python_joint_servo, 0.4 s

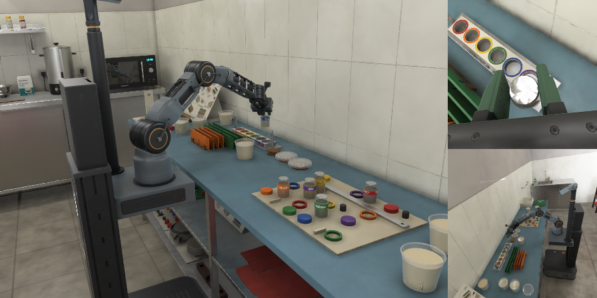R joints -15 45 73 68 26 97, 709 259 996, 58 58 -57, 71 -71 0, 35. Torso joints 466. Base. Camera -286 -1329 1390, 41 86 -30, 89 -44 -4
arm.servo_j([-0.270, 0.779, 1.279, 1.178, 0.452, 1.686])
arm.gripper.move(0.035)
torso.move(0.466)
base.move(0.000, 0.000, 0.000)

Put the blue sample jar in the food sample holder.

arm.servo_j([-0.359, 1.017, 0.965, 1.077, 0.524, 1.784])
arm.gripper.move(0.001)
